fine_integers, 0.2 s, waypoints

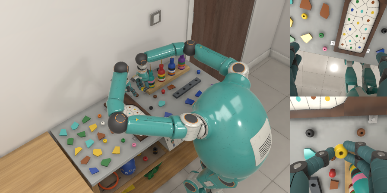R 566 0 115, 0 1 -100, 99 -16 0, 12, tips 0 -13 145, 12 16 146, -12 16 146. L 476 240 252, 0 0 -100, 0 -100 0, 126, tips 0 75 145, 12 -74 147, -12 -74 147. Base. Camera -371 991 1434, 48 -51 -71, -76 -65 -4
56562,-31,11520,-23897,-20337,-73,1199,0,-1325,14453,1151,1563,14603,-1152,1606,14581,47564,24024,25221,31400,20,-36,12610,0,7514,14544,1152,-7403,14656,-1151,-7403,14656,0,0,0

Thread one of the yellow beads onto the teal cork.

56920,-1264,16505,-24261,-19903,-62,0,0,-319,14049,1151,649,14278,-1152,756,14280,47567,24005,25221,31400,21,-32,12610,0,7514,14544,1152,-7403,14656,-1151,-7403,14656,-5,1,0
